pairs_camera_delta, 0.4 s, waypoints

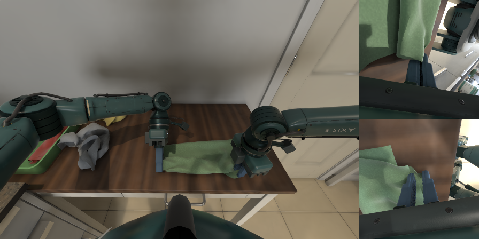R 189 162 449, 0 74 68, 18 67 -72, 13. L -64 152 450, 1 100 -8, 1 -8 -100, 2. Base. Head 0 42. Camera 1284, 0 -74 -67

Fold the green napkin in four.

R: position x=+0 y=+3 z=+3 rotation rx=-0.5 ry=+0.0 rz=+0.0 grip=-6 | L: position x=+0 y=+0 z=+1 rotation rx=-0.1 ry=+0.0 rz=+0.0 grip=+1 | base forward=+0 left=+0 turn_left=+0.0 | head pan=+0.0 tilt=+0.4
